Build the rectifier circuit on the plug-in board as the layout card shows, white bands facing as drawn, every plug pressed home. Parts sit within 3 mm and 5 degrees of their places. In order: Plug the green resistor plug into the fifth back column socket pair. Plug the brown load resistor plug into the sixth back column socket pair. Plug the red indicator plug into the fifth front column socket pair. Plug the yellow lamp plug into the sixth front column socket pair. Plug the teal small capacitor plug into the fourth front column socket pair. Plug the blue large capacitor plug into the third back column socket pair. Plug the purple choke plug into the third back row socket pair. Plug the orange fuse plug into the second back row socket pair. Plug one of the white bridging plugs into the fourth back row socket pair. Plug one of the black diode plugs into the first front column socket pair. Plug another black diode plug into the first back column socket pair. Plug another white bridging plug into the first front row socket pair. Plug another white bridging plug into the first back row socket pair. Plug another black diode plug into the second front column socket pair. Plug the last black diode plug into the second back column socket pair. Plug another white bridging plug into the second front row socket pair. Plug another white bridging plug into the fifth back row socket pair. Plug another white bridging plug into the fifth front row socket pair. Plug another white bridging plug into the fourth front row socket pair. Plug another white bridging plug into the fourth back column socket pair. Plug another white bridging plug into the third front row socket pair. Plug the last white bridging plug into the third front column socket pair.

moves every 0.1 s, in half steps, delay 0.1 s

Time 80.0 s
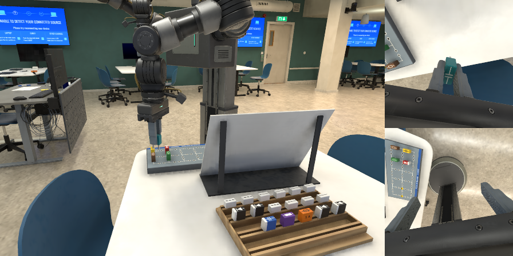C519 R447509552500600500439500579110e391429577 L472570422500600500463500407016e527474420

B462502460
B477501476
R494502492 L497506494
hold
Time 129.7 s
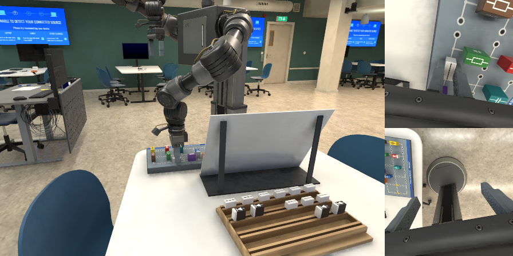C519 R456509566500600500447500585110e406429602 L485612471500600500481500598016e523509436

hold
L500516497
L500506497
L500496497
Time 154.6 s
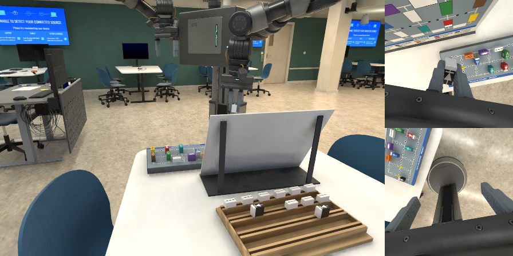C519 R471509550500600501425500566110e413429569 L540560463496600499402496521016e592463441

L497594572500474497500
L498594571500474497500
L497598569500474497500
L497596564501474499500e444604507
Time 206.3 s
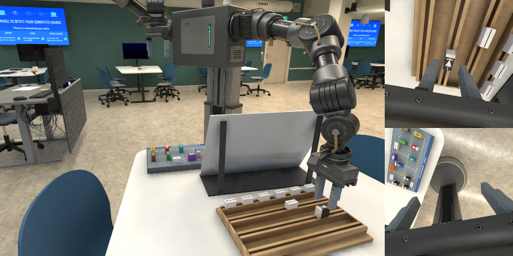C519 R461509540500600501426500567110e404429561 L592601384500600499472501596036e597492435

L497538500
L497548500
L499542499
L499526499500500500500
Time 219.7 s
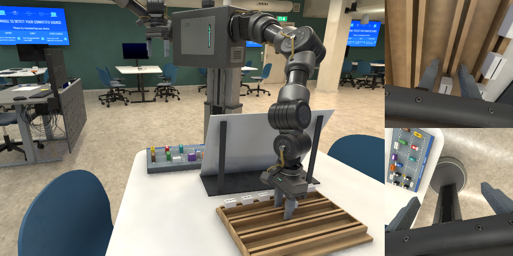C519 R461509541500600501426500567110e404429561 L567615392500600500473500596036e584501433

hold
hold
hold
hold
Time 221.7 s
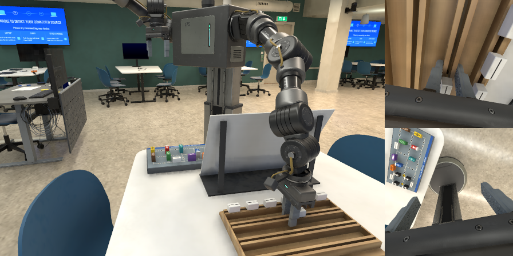C519 R461509541500600501426500567110e404429561 L569615383500600500481500598022e575507434

hold
hold
L501484501
L501460501
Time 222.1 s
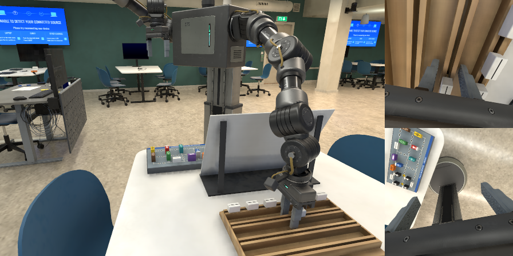C519 R461509540500600501426500567110e404429561 L569616383500600500481500598036e575507434

L506434500
L514422503
L526436505
L536470509
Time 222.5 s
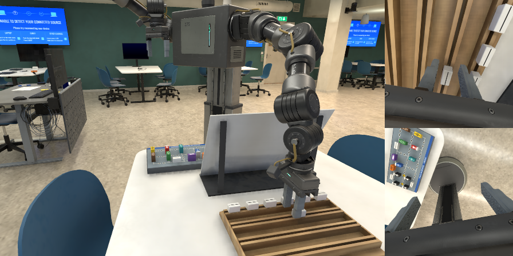C519 R461509540500600501426500567110e404429561 L570605383500600500481500598036e583496432

L533498509
hold
hold
L500500500
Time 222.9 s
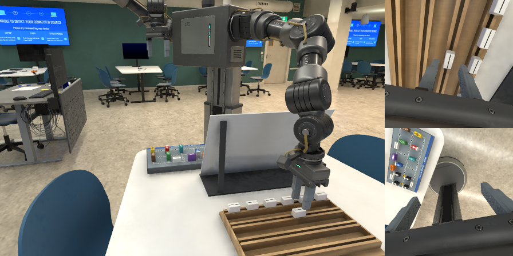C519 R461509541500600501426500567110e404429561 L575601384500600500481500598036e589493432

hold
hold
hold
L500520500
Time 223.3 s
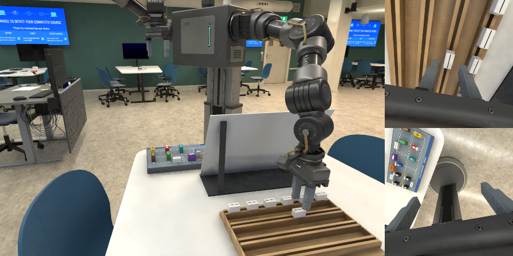C519 R461509541500600501426500567110e404429561 L575601385500600500481500598036e589493432

L500538500
L499546501
L500538500
L500524500
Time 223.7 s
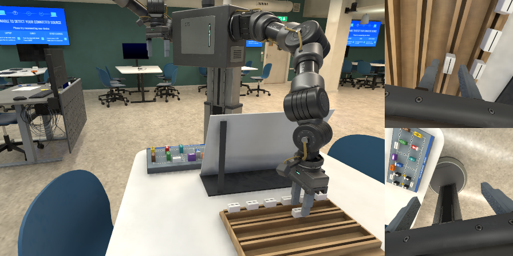C519 R461509540500600501426500567110e404429561 L576607385500600501481499598036e586498433

hold
hold
L499500501499500501464
hold
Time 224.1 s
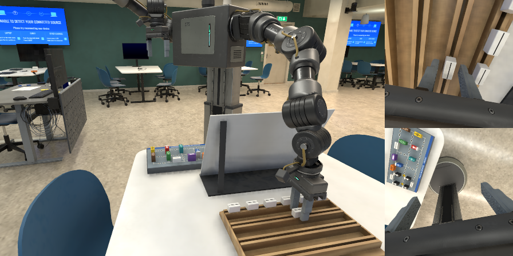C519 R461509541500600501426500567110e404429561 L576610385500600500481500598036e584500433

L500500500
hold
hold
hold
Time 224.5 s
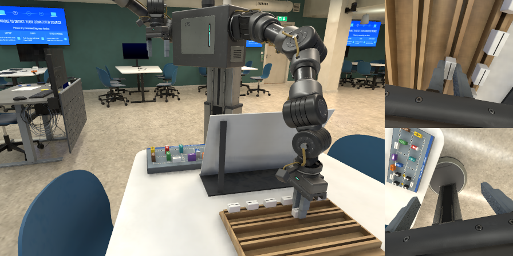C519 R461509540500600501426500567110e404429561 L576611384500600500481500598016e585500433

L499470501
L497440503
L489408509500498500500
L476396519
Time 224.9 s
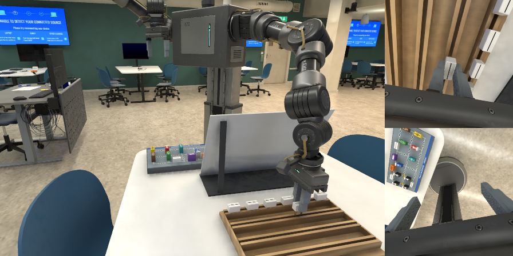C519 R461509540500600501426500567110e404429561 L575603385500600499481501598016e588496433

L464390526500496500500
L457392530
L451394533499496499500
L447398535
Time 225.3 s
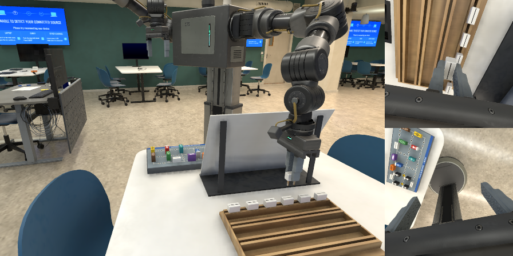C519 R461509541500600501426500567110e404429561 L568582390499600498479501598016e598481434

L443398539501496499500
L441402541
L440402542501498499500e490454499
L438406543e484442499
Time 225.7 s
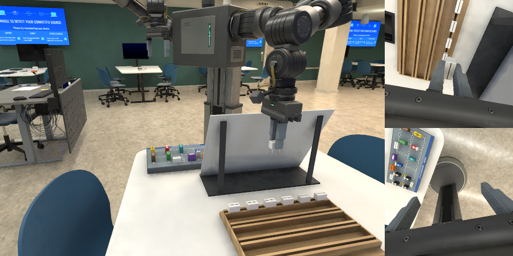C519 R461509541500600501426500567110e404429561 L555559398500600498477502597016e600470435

L434406548e475436498
L433408549e467428499
L432414553503502500500e460428501
L429420559503506500500e459432502
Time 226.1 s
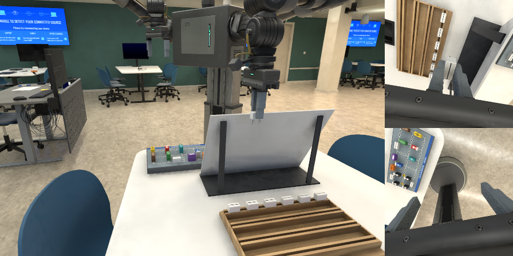C519 R461509540500600501426500567110e404429561 L544543406500600498477502597016e597461435

L429434570506508500500e455434504
L429452582506510500500e452444504
L439488594507512498500e458472498
L446520601506514500500e460496492
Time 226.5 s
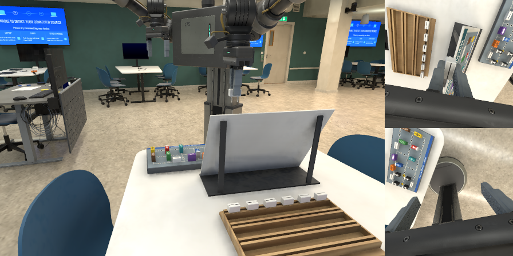C519 R461509541500600501426500567110e404429561 L531532421500600500483500599016e588448435

L459548602506512500500e462512488
L470564597506508500500e459524485
L479574597506506500500e460540481
L480578595
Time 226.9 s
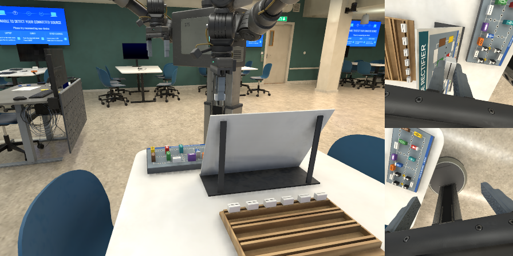C519 R461509541500600501426500567110e404429561 L523541440501600503490497599016e580449433

L483580592
L484580591501502501500
L486578589501500501500
L486578589
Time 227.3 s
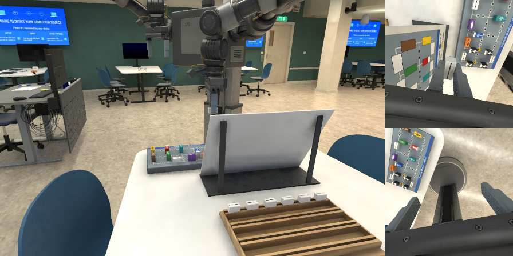C519 R461509541500600501426500567110e404429561 L520557459501600504492496600016e568458430

L484578591500498500500
L486578592499496501500
L483576592499496501500e387572519
L485576594499494501500
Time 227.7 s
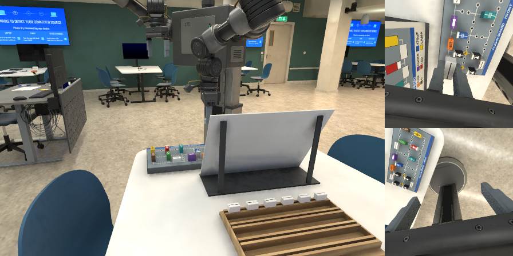C519 R461509540500600501426500567110e404429561 L517573477500600503490497599016e549472430

L482572591497494500500
L483572592497494500500
L482568588497494500500
L483564584497494500500
